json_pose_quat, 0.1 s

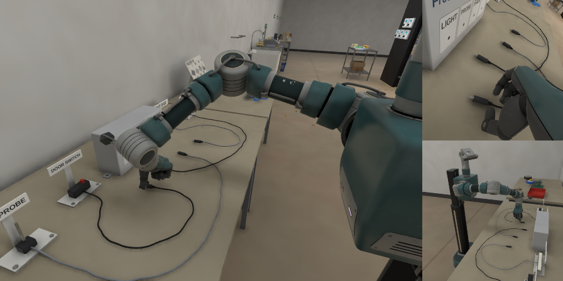R 596 -79 28, 20 -1 -98, -5 -100 0, 12, tips 17 27 107, 18 66 107, 7 43 74, -10 40 66, -21 39 59. Base. Camera 258 410 478, 26 -85 -46, -95 -31 3
{"arm": {"position": [0.596, -0.079, 0.028], "rotation": [0.002, 0.995, -0.024, 0.099], "gripper": 0.012, "thumb": [0.017, 0.027, 0.107], "index": [0.018, 0.066, 0.107], "middle": [0.007, 0.043, 0.074], "ring": [-0.010, 0.040, 0.066], "little": [-0.021, 0.039, 0.059]}, "base": [0.000, 0.000, 0.000]}

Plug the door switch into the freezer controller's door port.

{"arm": {"position": [0.598, -0.081, 0.025], "rotation": [-0.001, 0.995, -0.003, 0.099], "gripper": 0.013, "index": [0.017, 0.066, 0.107], "little": [-0.021, 0.039, 0.060]}}
